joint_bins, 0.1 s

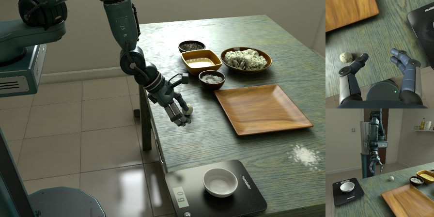R joints -15 53 48 119 -35 -28 106, 557 -169 90, 61 -14 -78, -27 -96 -4, 46, tips 0 -31 122, 10 29 123, -10 29 123. Torso joints 793. Camera 358 -861 648, 15 79 -60, 98 -19 0

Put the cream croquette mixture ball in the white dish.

113 130 129 128 150 128 118 118 128 128 128 128 128 128 128 128 128 128
